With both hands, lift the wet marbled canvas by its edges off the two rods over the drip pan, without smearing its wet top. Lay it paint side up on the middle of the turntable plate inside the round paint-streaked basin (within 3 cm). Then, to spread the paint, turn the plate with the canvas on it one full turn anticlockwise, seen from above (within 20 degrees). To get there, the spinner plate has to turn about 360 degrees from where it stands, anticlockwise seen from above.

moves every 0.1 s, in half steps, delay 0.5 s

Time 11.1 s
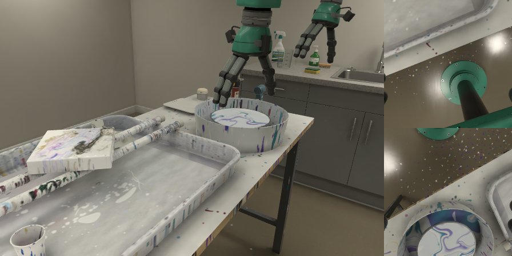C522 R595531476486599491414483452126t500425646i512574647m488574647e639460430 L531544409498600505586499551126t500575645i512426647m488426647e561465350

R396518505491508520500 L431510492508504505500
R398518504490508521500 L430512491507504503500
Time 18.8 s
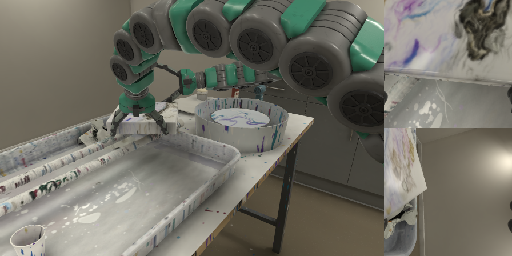C522 R471563505401512495488402518126t500425646i512574647m488574647e585533474 L465581446495588547600504505126t500574646i512425646m488426647e511504367

R588500536484506501500e576486525 L580496580503506501500t500496501
R588498536484506501500t500495497e575490521 L582496580503506501500
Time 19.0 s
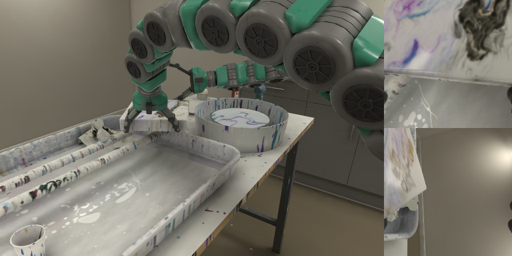C522 R481563512401512498488402518126t500425646i512574647m488574647e595531478 L474581452497588547600503501126t500574646i512425646m488426647e514503371

R586498537484506501500e573492517 L581498578504506500500i500507502
R586500537484506501500 L582498580503506498500
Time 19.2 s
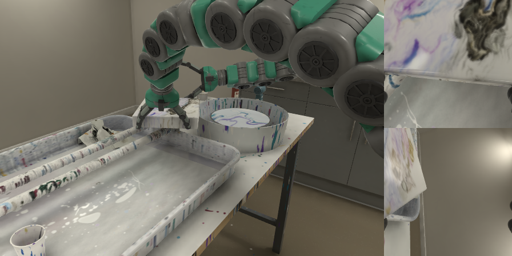C522 R491563518401512502489402518126t500425646i512574647m488574647e604529482 L481581458498588548600504498126t500574646i512425647m488426647e518502375

R586502537484506501500 L584500579502506499500t500495502
R586502537482506502500t500496499 L585500581503506501500
